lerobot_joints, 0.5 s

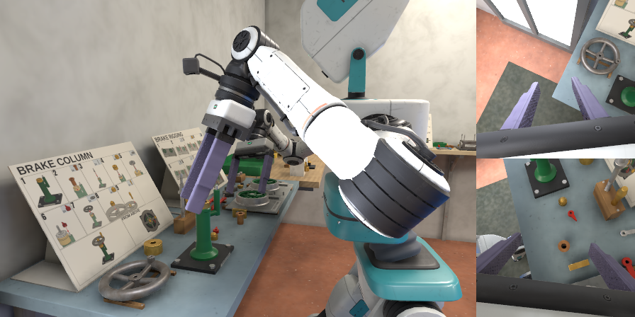R joints 49 47 -36 130 -95 91 14, 377 -100 935, 13 51 -85, 82 -53 -19, 128. L joints 76 79 -38 126 -94 114 65, 389 404 1060, 38 18 -91, 43 -90 0, 60. Torso joints 303. Camera 226 902 1219, 17 -97 -18, -99 -17 -1
{"right_j1.pos": 48.7, "right_j2.pos": 46.9, "right_j3.pos": -35.8, "right_j4.pos": 130.1, "right_j5.pos": -94.8, "right_j6.pos": 90.9, "right_j7.pos": 14.5, "right_grip.pos": 100, "left_j1.pos": 76.5, "left_j2.pos": 78.8, "left_j3.pos": -37.7, "left_j4.pos": 125.7, "left_j5.pos": -94.0, "left_j6.pos": 114.4, "left_j7.pos": 65.0, "left_grip.pos": 47, "t1.pos": 303.0}

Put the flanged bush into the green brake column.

{"right_j1.pos": 58.7, "right_j2.pos": 44.7, "right_j3.pos": -50.0, "right_j4.pos": 131.5, "right_j5.pos": -104.7, "right_j6.pos": 91.1, "right_j7.pos": 22.0, "right_grip.pos": 100, "left_j1.pos": 76.5, "left_j2.pos": 78.8, "left_j3.pos": -37.6, "left_j4.pos": 125.6, "left_j5.pos": -94.0, "left_j6.pos": 114.4, "left_j7.pos": 65.0, "left_grip.pos": 47, "t1.pos": 303.1}
